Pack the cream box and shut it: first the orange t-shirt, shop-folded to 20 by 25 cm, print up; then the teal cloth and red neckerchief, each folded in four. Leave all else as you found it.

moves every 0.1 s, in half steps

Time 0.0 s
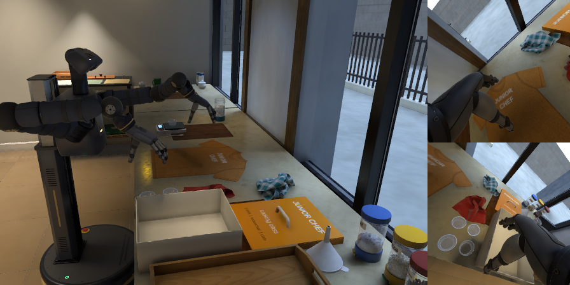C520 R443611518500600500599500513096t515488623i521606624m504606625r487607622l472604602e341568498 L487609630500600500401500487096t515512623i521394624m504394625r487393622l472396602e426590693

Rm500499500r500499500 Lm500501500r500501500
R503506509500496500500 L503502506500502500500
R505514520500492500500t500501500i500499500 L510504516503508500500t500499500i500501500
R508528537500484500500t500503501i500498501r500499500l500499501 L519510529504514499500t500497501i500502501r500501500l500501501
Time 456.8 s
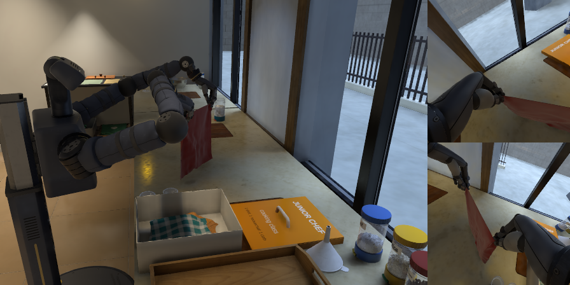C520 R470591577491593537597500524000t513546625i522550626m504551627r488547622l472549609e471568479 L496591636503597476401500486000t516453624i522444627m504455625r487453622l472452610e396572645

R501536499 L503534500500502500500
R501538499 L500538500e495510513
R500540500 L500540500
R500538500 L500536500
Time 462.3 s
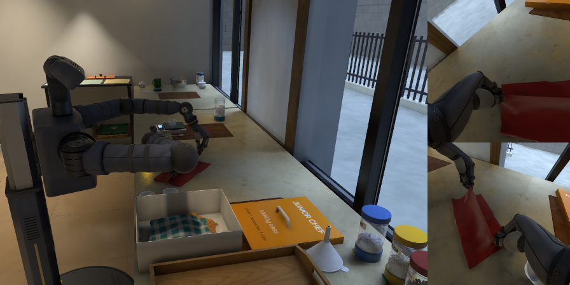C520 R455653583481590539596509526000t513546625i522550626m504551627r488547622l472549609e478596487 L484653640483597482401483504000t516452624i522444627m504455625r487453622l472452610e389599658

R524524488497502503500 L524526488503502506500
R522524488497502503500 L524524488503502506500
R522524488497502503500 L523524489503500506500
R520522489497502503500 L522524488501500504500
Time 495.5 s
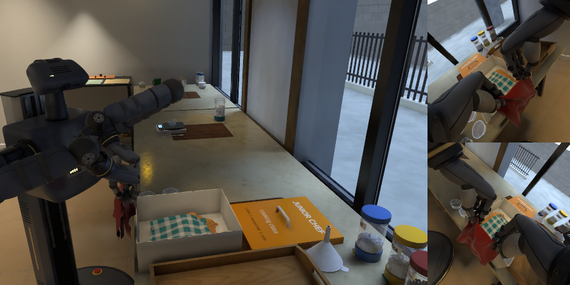C520 R437616462491598519580496560000t516536625i522549625m504547626r487547622l472549609e360587393 L432618482499597474402504519000t516462625i520448626m504451625r487453621l472451610e462558558

R537512509 L537512509
R538510508 L538510511
R539510509 L539510509
R538510508 L539512509
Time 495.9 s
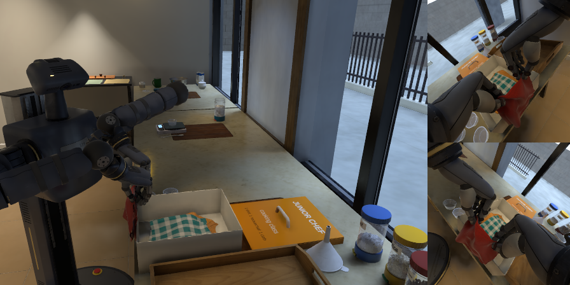C520 R445618464491598519580496560000t516536625i522549625m504547626r487547622l472549609e367586395 L440620484499597474402504519000t516462625i520448626m504451625r487453621l472451610e466562565

R537512509 L537512509
R535514508 L534512509e508510528
R532514508 L535514508499500499500e506510527
R532514508 L534514506
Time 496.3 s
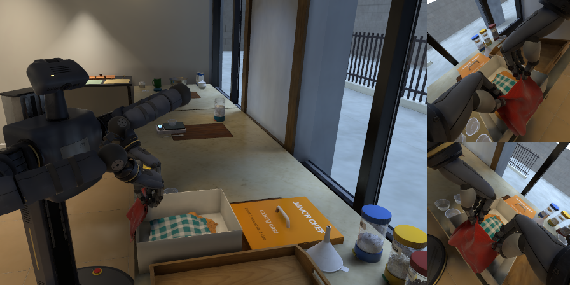C520 R454621466491598519580496560000t516536625i522549625m504547626r487547622l472549609e374587397 L449623486499597474402504519000t516462625i520448626m504451625r487453621l472451610e468565571

R535514508 L532514508
R535514508 L534514509
R534514506 L534514509
R532514508e525500512 L534514509
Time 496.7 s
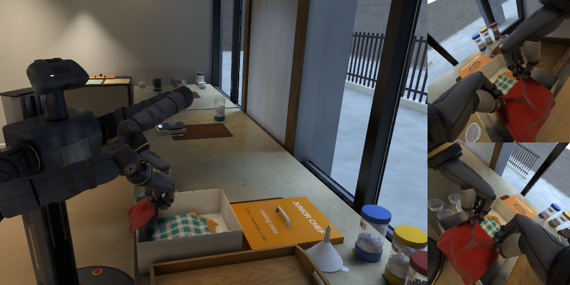C520 R461625468491598519580496560000t516536625i522549625m504547626r487547622l472549609e381588400 L456627488499597474402504519000t516462625i520448626m504451625r487453621l472451610e469569576

R532516508e528498515 L534514506
R532516508 L532516508
R532516508 L532518508
R532516508 L532518508500500503500
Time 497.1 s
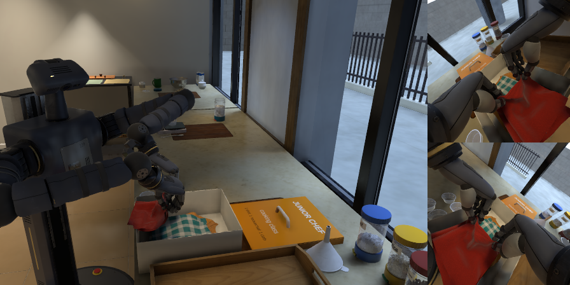C520 R468628470491598519580496560000t516536625i522549625m504547626r487547622l472549609e387588403 L463630490499597474402504519000t516462625i520448626m504451625r487453621l472451610e471572581

R532518508499500501500 L534518509
R532518508 L532518508
R532520508499500501500 L532518508e502510517
R531520506499500501500 L531520506500500503500e501510516
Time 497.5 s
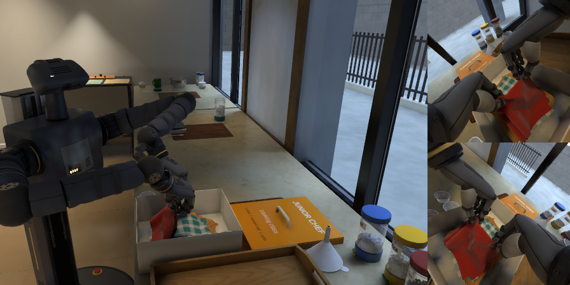C520 R475632471490598519580497560000t516536625i522549625m504547626r487547622l472549609e393590407 L471634491498597474402503519000t516462625i520448626m504451625r487453621l472451610e471576585

R528522506499500501500 L528520506
R528522506497500503500 L527520508500500503500
R531522506498500504500 L525520506498500504500
R530524508498500504500 L527522508498500504500
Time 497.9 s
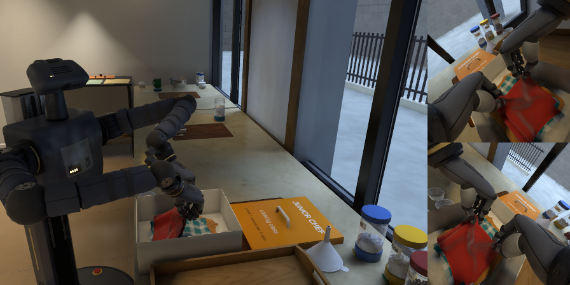C520 R481637473487598517580500560000t516536625i522549625m504547626r487547622l472549609e399593411 L476639493495596474402500519000t516462625i520448626m504451625r487453621l472451610e472579588

R528526506 L525524506498500504500
R528524506497500503500 L525522506500500506500
R528524506498502504500 L525522506
R527524508498502504500 L525522506498500504500
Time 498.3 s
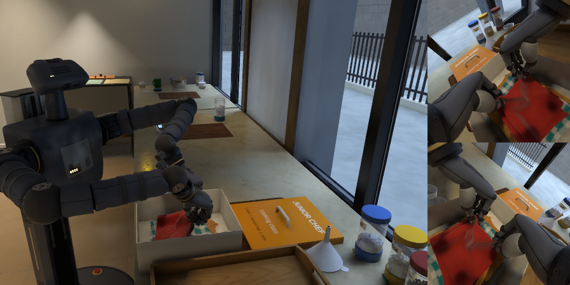C520 R487642474484597516580503560000t516536625i522549625m504547626r487547622l472549609e405595416 L482644494492596474402497519000t516462625i520448626m504451625r487453621l472451610e472583591

R528524506498500504500 L525520506498500504500
R527522505498500504500 L522520506500500506500
R524520505498500504500 L521518505
R518516505498500504500 L516514502500500503500
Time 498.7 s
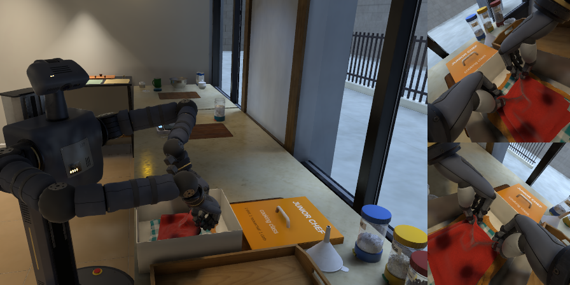C520 R493647475481597515580506560000t516536625i522549625m504547626r487547622l472549609e411598422 L487648495488596473402493519000t516462625i520448626m504451625r487453621l472451610e472586593

R513510505 L510508502500500503500
L504504502
hold
hold
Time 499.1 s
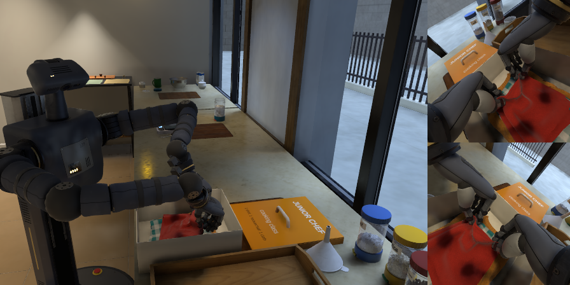C520 R495649476480597515580507560000t516536625i522549625m504547626r487547622l472549609e412599425 L488649495487595473402492519000t516462625i520448626m504451625r487453621l472451610e473587593

hold
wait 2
R500500500t501514496i498493498m500497498r500501500l500501501 Lt501483494i500510496m501502499r500499501l500499500
Rt500507497i499500499m500504499r500507500l500506501e501492501 Lt500492497i501503499m500496500r500494501l500495500
Rt499500499i499509500m500512500r500512500l500511501 Lt500502498i501493500m500490500r500492500l500489500
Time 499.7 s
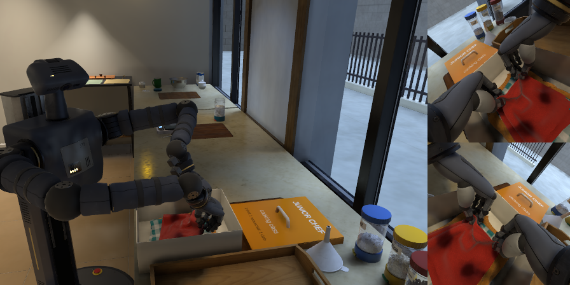C520 R494649476480597515580507560000t515537624i521551625m504550625r487550622l472552610e412599424 L488649495487595473402492519000t516461625i521447626m504449625r487450622l472448610e473587593

Rt499497500i500511500m500513500r500510500l500512500 Lt499506499i500490500m500489500r500488501l500491500
Rt500495501i500510500m500511500r500509500l500508500 Lt499507500i500489500r500492499
Rt500496501i500505500m500504500 Li500496499r500494500l500495500
Ri500501500 Lt500502500
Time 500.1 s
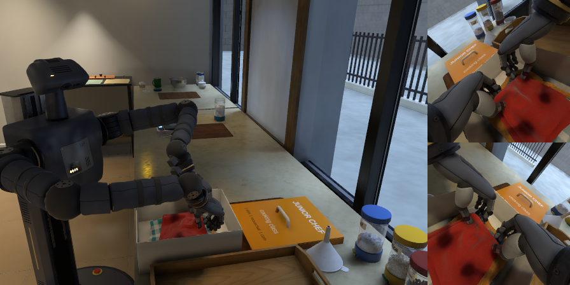C520 R495649476480597515580507560013t515533625i521561625m504561625r487561622l472562610e412598425 L488649495487595473402492519014t515467624i521438626m504439625r487440621l472439610e473587593

Lr500498500
Rt500495500i500505500m500505500r500505500l501506499 Lt500505500i500496500m500495500r500494500l500494500
R503498500i500505500 L503498500
R506496500t500493500i500507500m500507500r500507500l500508500 L504496502t500508500i500492500m500492500r500492500l501492500
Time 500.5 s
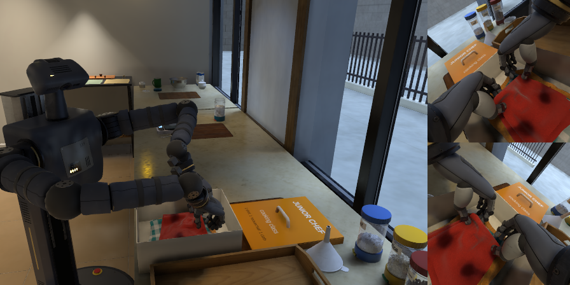C520 R495648476480597515580507560021t515529625i521565625m504565625r487565622l473567609e412598425 L488649495487595473402492519021t515471624i521435625m504435625r487435622l472433610e473587593

R506494500t500494500i500506500m500506500r500506500l500506500 L506494503m500494500r500494500l501494500
R504492502t500493500i500506500m500506500r500506500l500506500 L504492502t500507500i500493500m500493500r500493500l500493500
R503488503r500505500l500505500 L503488500i500496500
R501484501i500503500m500503500l500503500 L500484500
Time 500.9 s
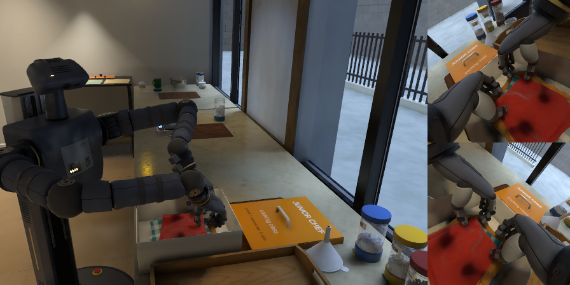C520 R496646476480597515580507560035t515522625i521572625m504572625r487572622l473575609e413597426 L489647496487595473402492519036t515478624i521428625m504428625r487427622l472425610e472586594

R500480500 L500480500e497486503
R499474499 L500474500e496482501
R500468500 L500468500e496482504
R500464500 L500464500e496482504
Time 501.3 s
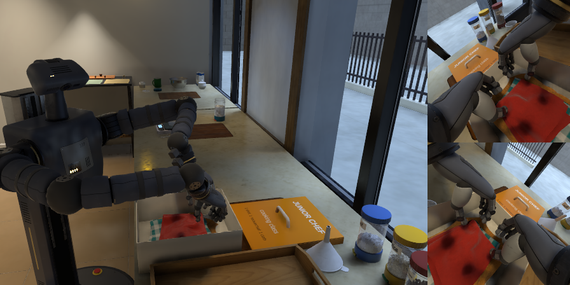C520 R496642476480597515580507560036t515521625i521573625m504573625r487573622l472575609e413595426 L489642496487595473402492519036t515479624i521428625m504427625r487427622l472425610e472583594

R499460501 L500460500e496482504
R499460501 L499460501e494480503
R500462500 L499462501
R500468500 L500468500
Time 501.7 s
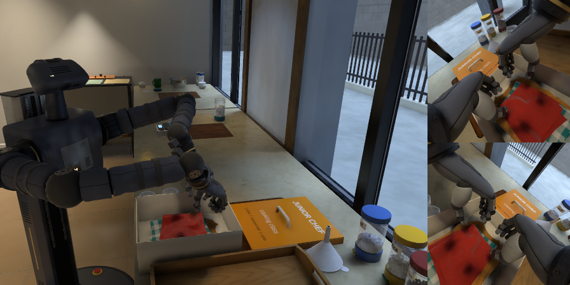C520 R496633476480597515580507560036t515521625i521573625m504573625r487573622l472575609e413591427 L489634496487595473402492519036t515479624i521428625m504427625r487427622l472425610e470579595

R500476500 L501476499
R500486500 L500486500
hold
hold
hold
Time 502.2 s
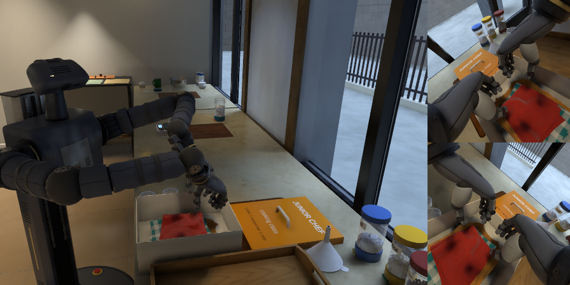C520 R496630476480597515580507560036t515521625i521573625m504573625r487573622l472575609e413589427 L489630496487595473402492519036t515479624i521428625m504427625r487427622l472425610e470578595

R497494489t500499500l500501500 L508496500500498500500
R496486476t500497500i500502500m500502500r500502500l500502500 L517494500t500501500i500499500m500499500r500499500l500499500
R492478463 L527490502501496499500
R490474454t500496500i500503500m500503500r500503500l500503500 L535490505503494497500i500499500
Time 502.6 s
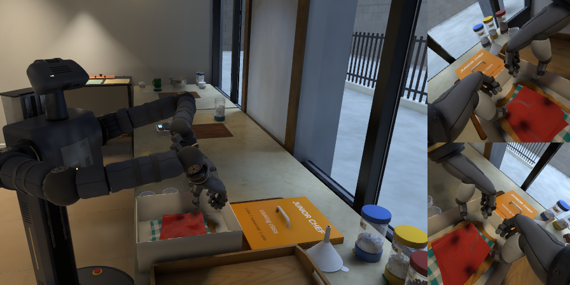C520 R495628473480597515580507560039t515520625i521574625m504574625r487574622l472576609e412589425 L492630496488596473402492518037t515479624i521427625m504427625r487426622l472425610e470578595

R484476446500498500500i500503500m500503500r500503500l500503500e482486478 L545492504504492493500i500499500
R477480441500496500500t500497500i500503500m500503500r500503500l500504500 L551498504506490492500t500501500r500499500l500499499
R470482437500496497500t500497500i500503500m500503500r500503500l500503500 L555500503506488492500
R465484437500494497500t500497500i500503500m500503500r500503500l500503500 L558500503506488492500i500499500m500499500
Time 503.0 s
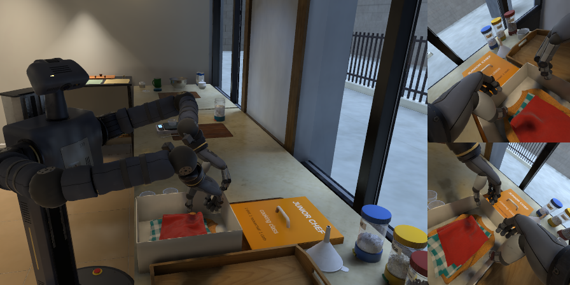C520 R491623459481597515579506562047t515516625i521578625m504578625r487578622l472581609e406587419 L504628497494597476401497510039t515480624i521426625m504426625r487425622l472424609e471577592

R462486437501494499500t500496500i500504500m500504500r500504500l500503500 L558498500506488492500e502492473
R459488440501494499500l500503500 L559500499507486490500l500499500
R456490440t500496500i500504500m500504500r500504500l500504500e456498462 L561498500507486490500
R455492441500496497500i500503500r500503500e453498462 L562500501506488492500t501501500r500499500
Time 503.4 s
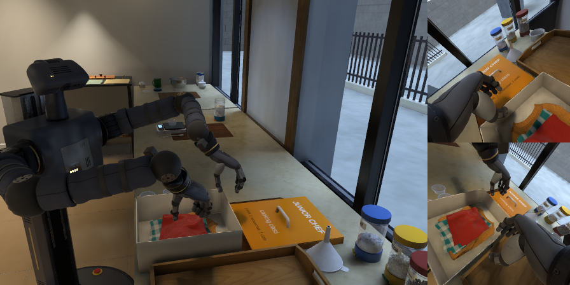C520 R482620446482597515576505564054t514512625i521582625m504582625r487582622l472585609e398588410 L517628497502598481400503501040t514480624i521425625m504425625r487425622l472423609e471576586

R455492444500494497500t501496500i500504500m500504500r500504500l500503500e457500466 L562500504506488492500
R455496447501494499500t501496500i500503500r500503500l500503500e461504471 L564502506506488492500
R452496447501494499500t500495500i500505500m500505500r500505500l501502500e455506471 L565502507506488492500
R447498448i500503500m500503500l500503500e453504471 L568506507506490492500
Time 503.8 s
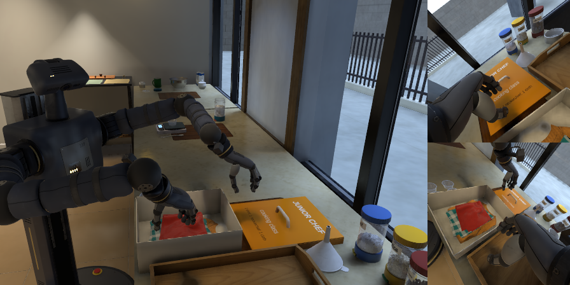C520 R472619434483598514574503568063t515508625i521586625m504586625r487586622l472589609e388588403 L531629499509599486401508492041t515481624i521425625m504425625r487424622l472423609e472577579

R445498448501496499500t500495500i500505500m500505500r500505500l500504499 L569510509504490493500
R443498449501496499500t500496500m500504500 L569518509504490493500
R445498453500496500500t500495500i500505500m500505500r500505500l500505498 L572522509504490493500
R447500456500496500500t500496500i500504500m500504500 L569526509504492493500
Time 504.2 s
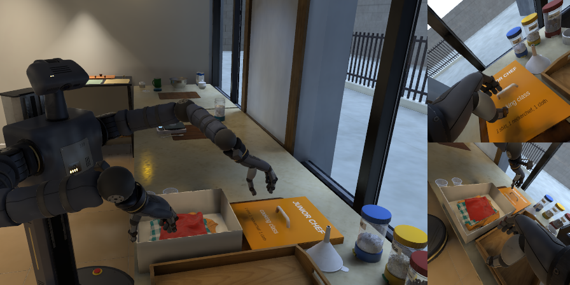C520 R460619423484598514572501569074t515503625i521591625m504591625r487592622l472593608e376590397 L546632501514599491402513486041t515481624i521425625m504425625r487424622l472423609e473582571

R454498461501496499500t500495500i500505500m500505500r500505500l500504498 L565528507504492493500
R464496465501496499500 L558530506504492493500
R474498472m500502500 L548536504503494494500
R482498478 L538540505
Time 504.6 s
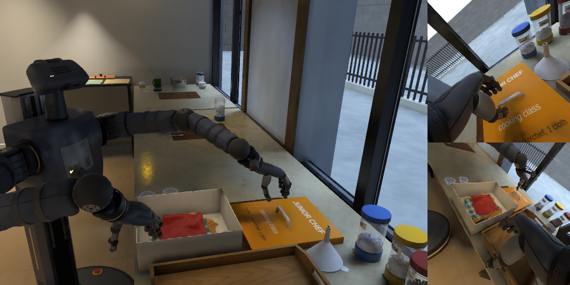C520 R452618416485598515570500571083t515498625i521596625m504596625r487596622l472597606e369592395 L559639502518598495403517481041t515481624i521425625m504425625r487424622l472423609e474589562

R489496486l500499501 L528536504
R495496491 L520528503
Rl501500500 L510514502
Rl500501500
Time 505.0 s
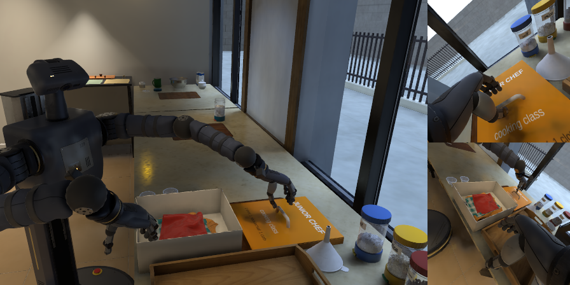C520 R451618413485598515570500571083t515498625i521596625m504596625r487596622l472596607e368592394 L564645503519598495403517481041t515481624i521425625m504425625r487424622l472423609e473594558

hold
L499500501
hold
Lr500501500
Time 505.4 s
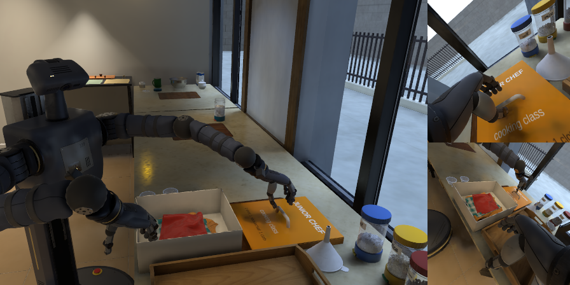C520 R451618413485598515570500571083t515498625i521596625m504596625r487596622l472596607e368592395 L564645503519598495403518481041t515481624i521425625m504425625r487424622l472423609e473594559

L500504500e500494494
L501508499r500502500l500502500
L503512500t500495500i500502500m500501500
L503518500t500497500i500503500m500503500r500503500l500504500
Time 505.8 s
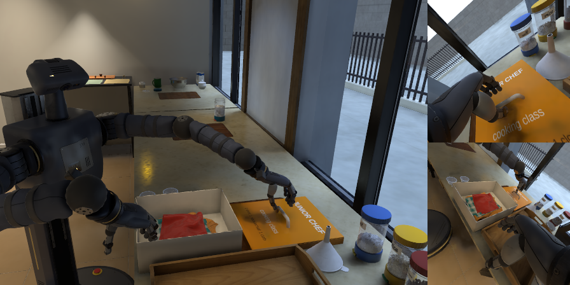C520 R451618413485598515570500571083t515498625i521596625m504596625r487596622l472596607e368591395 L564647503519598495403518481038t515479624i521426625m504426625r487426622l472424609e473594558

L503520500t500497500i500502500m500501500
L503520500t500493499i500504500m500503500r500503500l501503500
L504520502t500499500i500501500m500501500
L503520500t500495499i500503499m500502499r500502500l500502500
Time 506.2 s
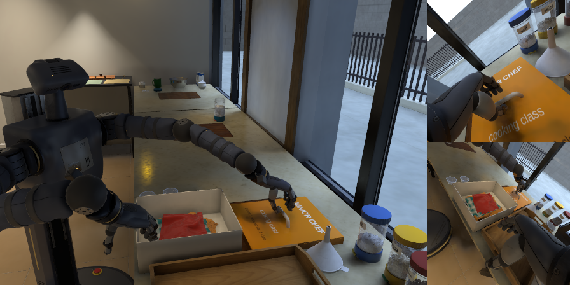C520 R451618413485598515570500571083t515498625i521596625m504596625r487596622l472596607e368591394 L565652503519598495403517481031t515475624i521429625m504428625r487429622l473427609e473597556

L503514500t499501500i500502500m500503500
L501510501t500497500m500501500
Lt500493499i500504500m500502500
L500502500t500502500i500499500m500499500
